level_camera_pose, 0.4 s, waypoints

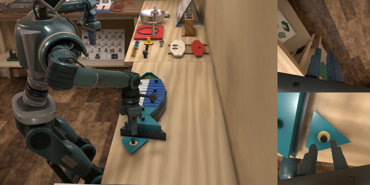R -56 774 1217, 0 100 0, 30 0 -95, 27. L -277 665 1929, 0 100 1, -69 0 72, 12. Base. Camera 847, -2 45 89, 100 4 0
R486693554500600500530500405027 L431666732500600501431500572012 B500500500

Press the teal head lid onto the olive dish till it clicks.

R486695554500600499531499405027
